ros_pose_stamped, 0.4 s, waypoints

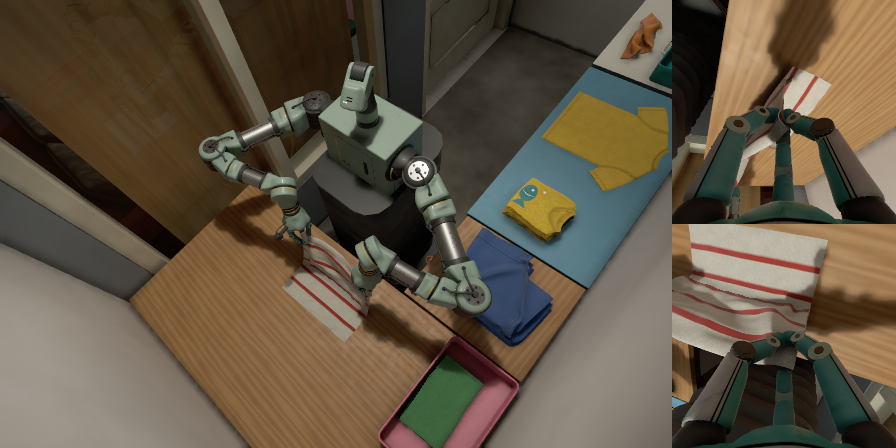R 370 -25 942, 17 26 -95, -27 -92 -29, 0, tips 0 -5 147, 6 2 149, -9 6 148. L 365 246 942, 21 -7 -98, 52 85 5, 0, tips 0 4 148, 9 -8 147, -5 -4 148. Base. Camera 584 613 2204, -23 -42 -88, -68 72 -16
right_pose: {position: {x: 0.3702, y: -0.0251, z: 0.9416}, orientation: {x: -0.977, y: 0.146, z: -0.065, w: 0.141}}
right_gripper: {position: 0.0000}
right_thumb: {thumb_x: 0.0000, thumb_y: -0.0055, thumb_z: 0.1475}
right_index: {index_x: 0.0056, index_y: 0.0019, index_z: 0.1489}
right_middle: {middle_x: -0.0094, middle_y: 0.0060, middle_z: 0.1483}
left_pose: {position: {x: 0.3652, y: 0.2457, z: 0.9416}, orientation: {x: 0.272, y: 0.956, z: -0.004, w: 0.111}}
left_gripper: {position: 0.0000}
left_thumb: {thumb_x: 0.0000, thumb_y: 0.0039, thumb_z: 0.1476}
left_index: {index_x: 0.0089, index_y: -0.0076, index_z: 0.1472}
left_middle: {middle_x: -0.0053, middle_y: -0.0042, middle_z: 0.1481}
base: {forward: 0.0000, left: 0.0000, turn_left: 0.000}

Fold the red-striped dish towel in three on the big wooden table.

right_pose: {position: {x: 0.3677, y: -0.0244, z: 0.9360}, orientation: {x: -0.978, y: 0.149, z: -0.043, w: 0.139}}
right_gripper: {position: 0.0462}
right_thumb: {thumb_x: 0.0000, thumb_y: 0.0242, thumb_z: 0.1267}
right_index: {index_x: -0.0327, index_y: -0.0191, index_z: 0.1122}
right_middle: {middle_x: 0.0273, middle_y: -0.0154, middle_z: 0.1152}
left_pose: {position: {x: 0.3602, y: 0.2492, z: 0.9357}, orientation: {x: 0.273, y: 0.958, z: -0.009, w: 0.089}}
left_gripper: {position: 0.0431}
left_thumb: {thumb_x: 0.0000, thumb_y: -0.0259, thumb_z: 0.1253}
left_index: {index_x: -0.0250, index_y: 0.0143, index_z: 0.1172}
left_middle: {middle_x: 0.0292, middle_y: 0.0169, middle_z: 0.1140}
base: {forward: 0.0001, left: 0.0000, turn_left: 0.000}
